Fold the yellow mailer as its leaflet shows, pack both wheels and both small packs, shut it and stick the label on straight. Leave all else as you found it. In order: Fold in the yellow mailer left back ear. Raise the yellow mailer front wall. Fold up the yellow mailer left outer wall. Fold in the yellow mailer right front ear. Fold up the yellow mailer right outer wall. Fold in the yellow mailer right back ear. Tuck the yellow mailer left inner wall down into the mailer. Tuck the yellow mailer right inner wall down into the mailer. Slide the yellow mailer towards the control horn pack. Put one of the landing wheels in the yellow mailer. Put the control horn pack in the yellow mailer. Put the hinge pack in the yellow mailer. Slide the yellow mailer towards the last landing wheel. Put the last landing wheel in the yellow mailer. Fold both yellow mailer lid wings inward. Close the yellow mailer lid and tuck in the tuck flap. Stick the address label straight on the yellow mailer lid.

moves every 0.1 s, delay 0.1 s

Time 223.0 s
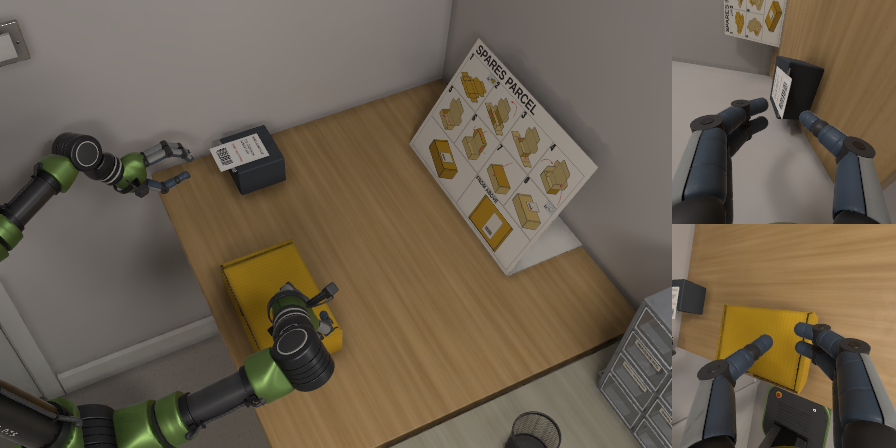C551 R489798443519577560559540430023t500479645i512520646m488519646e408781373 L419819548590515541489599488034t500526645i512475646m488475647e326786454

R503498499 L507516510
R501499500501501501500 L500507504506499495500
hold
R499499499
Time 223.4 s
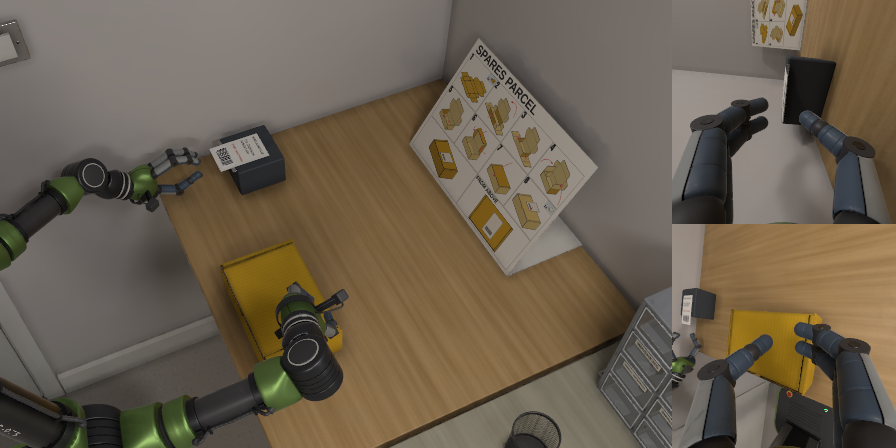C551 R490798443517576562556544430023t500479645i512520646m488519646e409781373 L421823551591500542500600500034t500526645i512475646m488475647e327786455

hold
L500500500
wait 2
L500500500
hold
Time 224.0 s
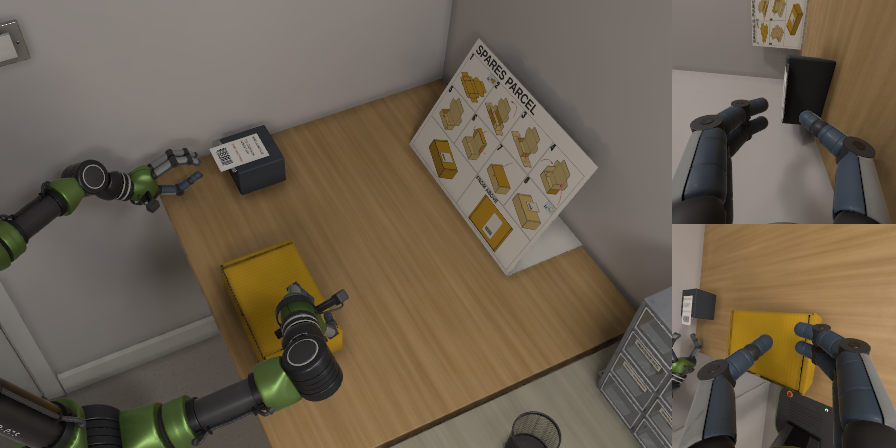C551 R490798443517576562556544430023t500479645i512520646m488519646e409781373 L421823551591500542500600500034t500526645i512475646m488475647e326786455

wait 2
L507500504t500496500i500504500m500504500
L515499507t500495500m500505500
L522499511t500495500i500504500m500505500
L524499511t500495500i500504500m500505500
